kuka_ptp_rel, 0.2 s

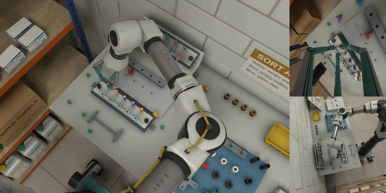R joints 79 17 -88 77 -85 81 -51, 487 105 94, -19 22 -96, 31 -91 -27, 23, tips 0 -18 200, 15 9 199, -16 9 200. Torso joints 490. Base. Camera 191 -249 1006, 32 20 -92, 54 -84 0

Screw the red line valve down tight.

PTP_REL {A1 0.85, A2 -0.95, A3 -0.69, A4 0.86, A5 -1.95, A6 0.60, A7 -11.57}
GRIP(23.0)
